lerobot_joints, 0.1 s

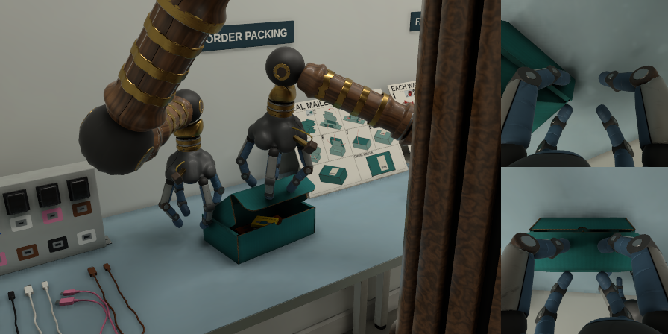R joints 46 11 -90 116 4 -107 -5, 491 21 171, 20 1 -98, 61 78 14, 70, tips 0 -45 179, 43 0 178, 0 45 179, -44 0 179. L joints 47 37 -88 87 37 -89 -44, 633 167 69, 0 0 -100, -11 99 0, 70, tips 0 45 179, 45 0 179, 0 -44 179, -45 0 179. Torso joints 572. Base. Camera -406 577 590, 82 -46 -34, -50 -87 -4
{"right_j1.pos": 45.8, "right_j2.pos": 11.0, "right_j3.pos": -89.8, "right_j4.pos": 115.6, "right_j5.pos": 3.6, "right_j6.pos": -106.7, "right_j7.pos": -4.9, "right_grip.pos": 36, "right_thumb_x.pos": 0.0, "right_thumb_y.pos": -44.8, "right_thumb_z.pos": 179.0, "right_index_x.pos": 42.8, "right_index_y.pos": -0.3, "right_index_z.pos": 178.3, "right_middle_x.pos": -0.1, "right_middle_y.pos": 44.9, "right_middle_z.pos": 179.0, "right_ring_x.pos": -44.4, "right_ring_y.pos": 0.0, "right_ring_z.pos": 179.3, "left_j1.pos": 46.8, "left_j2.pos": 37.4, "left_j3.pos": -88.2, "left_j4.pos": 87.0, "left_j5.pos": 37.2, "left_j6.pos": -88.6, "left_j7.pos": -43.9, "left_grip.pos": 36, "left_thumb_x.pos": 0.0, "left_thumb_y.pos": 44.7, "left_thumb_z.pos": 178.8, "left_index_x.pos": 44.6, "left_index_y.pos": 0.4, "left_index_z.pos": 178.8, "left_middle_x.pos": 0.1, "left_middle_y.pos": -44.5, "left_middle_z.pos": 179.0, "left_ring_x.pos": -44.7, "left_ring_y.pos": -0.3, "left_ring_z.pos": 179.0, "t1.pos": 572.2, "forward.pos": 0.0, "left.pos": 0.0, "turn_left.pos": 0.0}

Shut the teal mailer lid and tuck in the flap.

{"right_j1.pos": 37.8, "right_j2.pos": 11.3, "right_j3.pos": -86.5, "right_j4.pos": 114.6, "right_j5.pos": 1.4, "right_j6.pos": -105.1, "right_j7.pos": -0.9, "right_grip.pos": 36, "right_thumb_x.pos": 0.0, "right_thumb_y.pos": -44.7, "right_thumb_z.pos": 179.4, "right_index_x.pos": 45.1, "right_index_y.pos": -0.3, "right_index_z.pos": 178.5, "right_middle_x.pos": -0.2, "right_middle_y.pos": 44.9, "right_middle_z.pos": 179.0, "right_ring_x.pos": -43.7, "right_ring_y.pos": 0.5, "right_ring_z.pos": 179.4, "left_j1.pos": 46.9, "left_j2.pos": 37.4, "left_j3.pos": -88.2, "left_j4.pos": 87.1, "left_j5.pos": 37.1, "left_j6.pos": -88.6, "left_j7.pos": -43.9, "left_grip.pos": 36, "left_thumb_x.pos": 0.0, "left_thumb_y.pos": 44.2, "left_thumb_z.pos": 178.7, "left_index_x.pos": 44.6, "left_index_y.pos": 0.4, "left_index_z.pos": 178.8, "left_middle_x.pos": 0.5, "left_middle_y.pos": -44.5, "left_middle_z.pos": 179.2, "left_ring_x.pos": -43.9, "left_ring_y.pos": -0.3, "left_ring_z.pos": 179.0, "t1.pos": 572.1, "forward.pos": 0.2, "left.pos": 0.1, "turn_left.pos": 0.0}
